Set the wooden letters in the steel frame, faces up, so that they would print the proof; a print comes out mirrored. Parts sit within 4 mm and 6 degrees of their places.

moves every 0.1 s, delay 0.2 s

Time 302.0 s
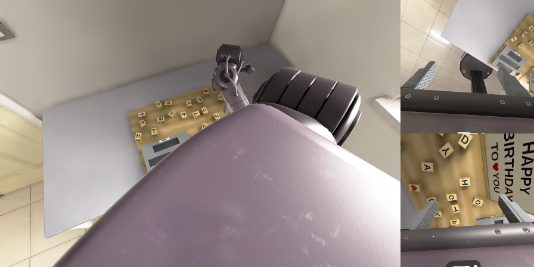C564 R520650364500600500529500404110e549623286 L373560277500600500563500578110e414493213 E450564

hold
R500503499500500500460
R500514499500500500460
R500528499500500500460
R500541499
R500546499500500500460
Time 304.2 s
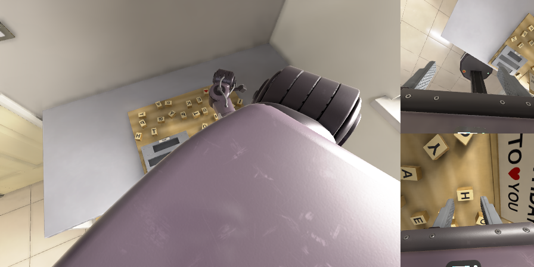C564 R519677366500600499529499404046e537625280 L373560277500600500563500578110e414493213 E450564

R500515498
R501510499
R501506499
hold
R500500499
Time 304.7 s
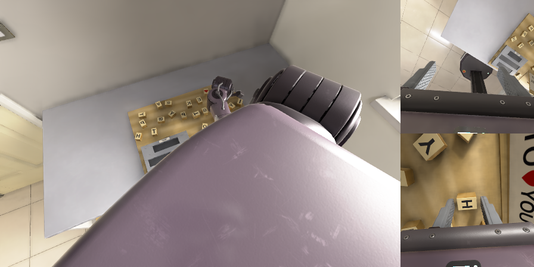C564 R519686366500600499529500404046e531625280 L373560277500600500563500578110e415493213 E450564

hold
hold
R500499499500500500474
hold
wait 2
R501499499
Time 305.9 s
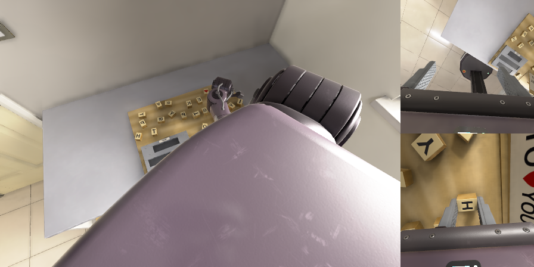C564 R519685366500600500529500404033e532625280 L373560277500600500563500578110e415493213 E450564

R487487489499474499500
R481494486499463499500
R478498483499456499500
R476499482499454499500
R476500482499452499500
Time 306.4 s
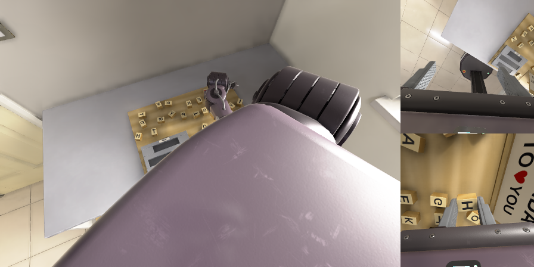C564 R513676362502600499563498422033e538625278 L373560277500600500563500578110e414493213 E450564

R476500483499452499500
R476500482499453498500
R475499483500453498500
R476499483500452499500
R476499483501452499500
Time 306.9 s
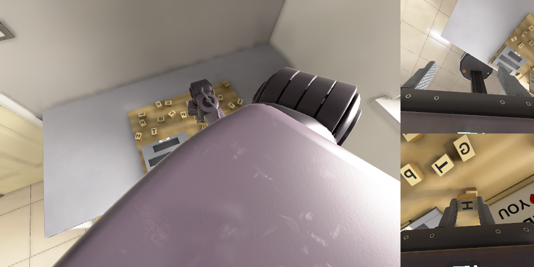C564 R499676353506600500600494503033e542624274 L373560277500600500563500578110e415493213 E450564

R475499483501452499500
R475499483501452499500
R475499483501453499500
R474500483502453500500
R474500483502453500500
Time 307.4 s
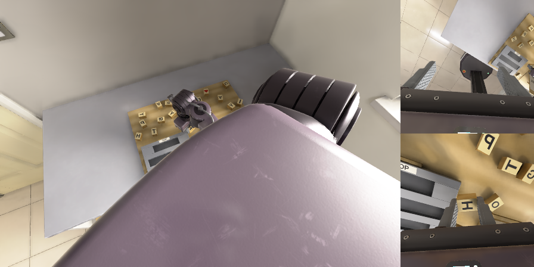C564 R486676344505600507557491582033e546623275 L373560277500600500563500578110e415493213 E450564

R476499484501456500500
R480500486501462500500
R484503489501471501500
R490503493500482501500
R497501497
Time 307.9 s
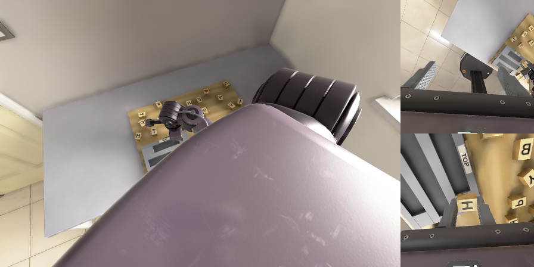C564 R472676335498599512476488596033e546624277 L373560277500600500563500578110e415493213 E450564

R500500499500499500500
hold
hold
hold
hold
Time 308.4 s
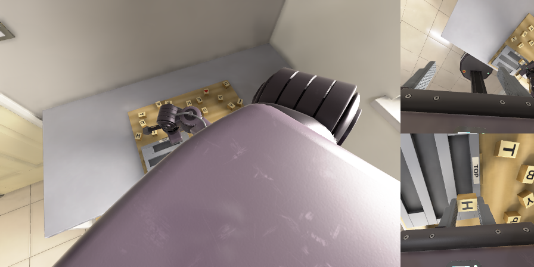C564 R469678333495599511461488591033e546624278 L373560277500600500563500578110e415493213 E450564

R501499500
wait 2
R502506499
R502511499500499500500
R503512499
R502509499
R502507498
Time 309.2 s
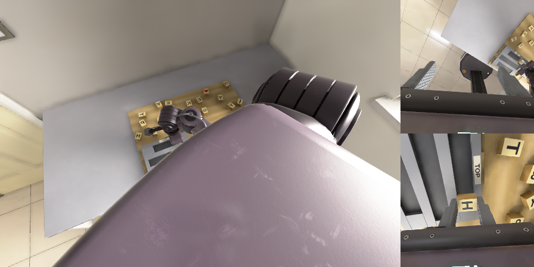C564 R470681333495599511460488591033e547624279 L373560277500600500563500578110e415493213 E450564

R502504499
R502503500498500499500
R502504501494500497500
R502505501493500497500
R501505501493500497500
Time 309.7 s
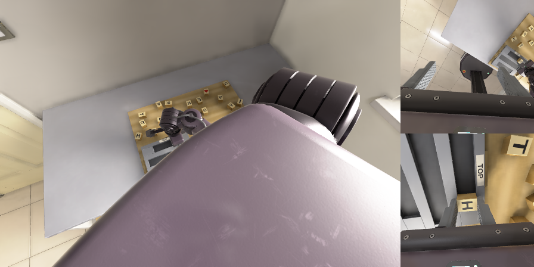C564 R470684333496600508460491591033e547624280 L373560277500600500563500578110e415493213 E450564

hold
hold
R502500499500500500500
hold
R502500499500500500513
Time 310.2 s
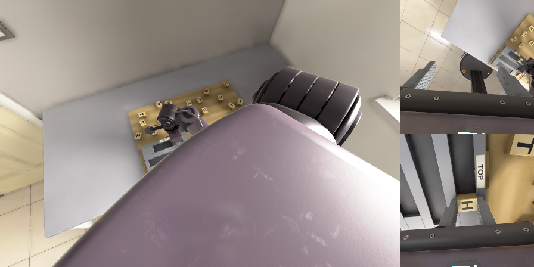C564 R470686334500600500460500592033e538625277 L373560277500600500563500578110e415493213 E450564

hold
hold
hold
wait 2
R500497500
R500487500
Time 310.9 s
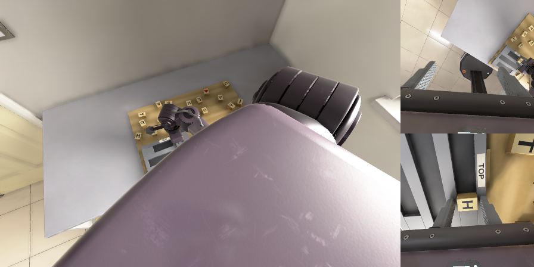C564 R471686333500600500460500592046e538625276 L373560277500600500563500578110e415493213 E450564

R499478501
R494480510500499500500
R488488524500498499500
R480495540500497500500
R474498553500497500500
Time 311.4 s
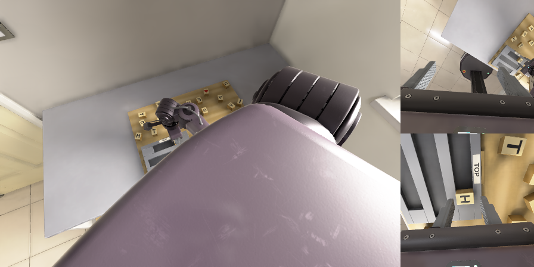C564 R469679336500600500460500591046e533625275 L373560277500600500563500578110e415493213 E450564

R471499559500496500500
R471499559500496500500
R471498558501496501500
R473498555501496501500
R479501543501497500500
